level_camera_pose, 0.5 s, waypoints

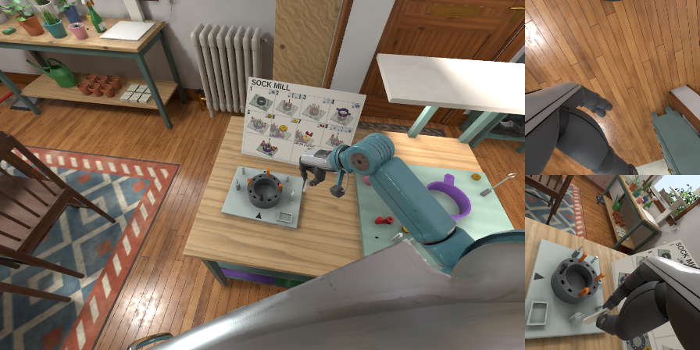R 132 530 370, -1 100 3, -67 -3 75, 2, tips 15 34 124, 16 56 126, 6 45 62. L -254 787 -476, 15 25 -96, 18 -96 -22, 96, tips 15 12 123, 21 -106 124, 4 -106 125. Base. Head -21 54. Camera 1505, 0 81 59, 100 0 0
R533633343499600503433497575002t500500500i500500500m500500500 L436697131515525404518404478096t500500500i500500500m500500500 B500500500 E500500

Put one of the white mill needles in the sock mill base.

R512643349497600502427497568000t502514496i502487495 L436697131515525404519404478096 E503499
